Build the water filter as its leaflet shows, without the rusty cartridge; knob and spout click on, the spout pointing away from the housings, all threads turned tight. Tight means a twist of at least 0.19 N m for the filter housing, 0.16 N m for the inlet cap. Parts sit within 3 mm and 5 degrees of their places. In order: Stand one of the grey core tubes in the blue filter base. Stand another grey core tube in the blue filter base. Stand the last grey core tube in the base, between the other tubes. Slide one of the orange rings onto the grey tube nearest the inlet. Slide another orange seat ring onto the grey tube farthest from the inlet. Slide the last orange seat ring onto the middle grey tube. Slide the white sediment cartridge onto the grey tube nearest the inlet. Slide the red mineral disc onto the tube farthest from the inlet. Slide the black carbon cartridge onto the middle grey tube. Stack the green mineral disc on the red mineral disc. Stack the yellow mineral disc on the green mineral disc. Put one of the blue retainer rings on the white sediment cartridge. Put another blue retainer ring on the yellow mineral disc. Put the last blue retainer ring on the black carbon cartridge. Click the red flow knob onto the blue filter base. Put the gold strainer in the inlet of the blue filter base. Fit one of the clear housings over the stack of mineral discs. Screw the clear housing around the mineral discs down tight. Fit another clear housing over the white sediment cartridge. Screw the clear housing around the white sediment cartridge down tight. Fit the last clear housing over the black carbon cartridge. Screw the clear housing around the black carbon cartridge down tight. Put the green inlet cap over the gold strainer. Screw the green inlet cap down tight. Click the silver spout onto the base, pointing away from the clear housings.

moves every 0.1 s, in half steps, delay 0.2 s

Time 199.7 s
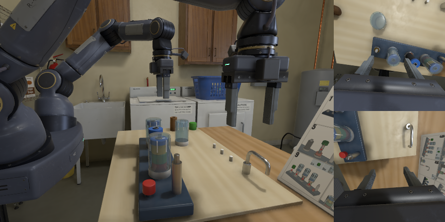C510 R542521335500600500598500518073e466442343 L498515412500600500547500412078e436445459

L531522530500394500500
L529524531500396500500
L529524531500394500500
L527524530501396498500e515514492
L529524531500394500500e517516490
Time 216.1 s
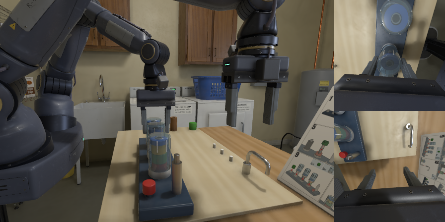C510 R542521335500600500598500518073e466442343 L491539379500600500400500503057e431441410

L499502502500620500500
L499502502500620500500
L499502502500622500500
L499502502500620500500
L499502502500622500500
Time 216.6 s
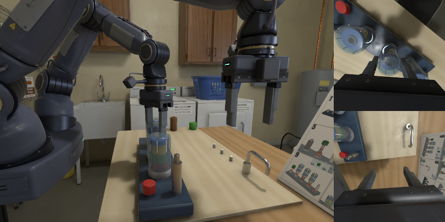C510 R542521335500600500598500518073e466442343 L491539379500600500455500589057e436442419

L499502502500620500500
L499502502500622500500
L499502502500622500500
L500502500500620500500e526524534
L500502500500622500500
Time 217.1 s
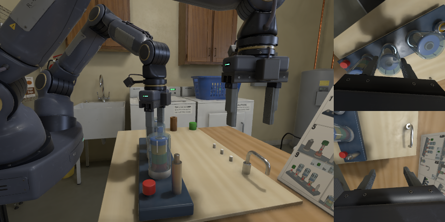C510 R542521335500600500598500518073e466442343 L491539379500600500557500582057e441445428

L500502500500622500500
L498502499500620500500
L498502499500620500500
L498502499500620500500
L498502499500620500500
